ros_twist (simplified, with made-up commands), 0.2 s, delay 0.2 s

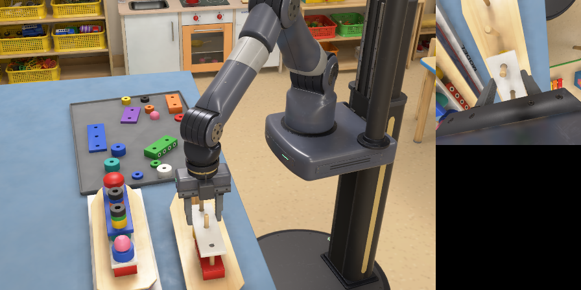R 501 337 122, -1 0 -100, -99 14 1, 53. Base. Camera 794 1232 865, -29 -81 -51, -94 34 0

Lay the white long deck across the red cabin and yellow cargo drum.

twist: {linear: {x: 0.001, y: 0.000, z: -0.085}, angular: {x: 0.00, y: 0.00, z: 0.00}}
gripper: {position: 0.042}
cmd_vel: {linear: {x: 0.000, y: 0.000}, angular: {z: 0.00}}
